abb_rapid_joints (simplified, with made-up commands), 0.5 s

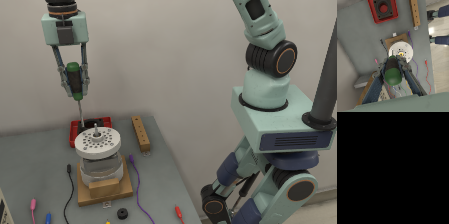R joints -28 31 -29 77 15 76 79, 569 89 303, -1 1 -100, -99 -16 0, 26. Torso joints 386. Base. Camera 385 810 642, -6 -86 -51, -100 7 0
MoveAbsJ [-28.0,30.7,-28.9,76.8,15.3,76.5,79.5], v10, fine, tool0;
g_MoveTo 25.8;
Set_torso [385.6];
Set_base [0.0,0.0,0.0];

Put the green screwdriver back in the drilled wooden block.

MoveAbsJ [-21.7,21.8,-26.0,90.5,9.7,69.4,48.6], v200, fine, tool0;
g_MoveTo 0.0;
Set_base [0.1,-0.1,0.0];
